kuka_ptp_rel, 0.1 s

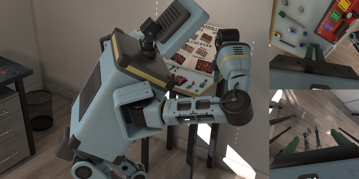R joints 134 31 -65 109 -67 115 -95, 411 -132 1102, 0 0 -100, 0 -100 0, 110. L joints -31 68 68 113 82 -98 -23, 297 587 860, 0 1 -100, -45 -89 -1, 11. Torso joints 356. Base. Camera -87 -1296 1757, 11 87 -48, 99 -12 0

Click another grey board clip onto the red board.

L: PTP_REL {A1 0.40, A2 1.93, A3 -0.80, A4 -0.15, A5 0.66, A6 0.48, A7 1.74}
L: GRIP(6.9)
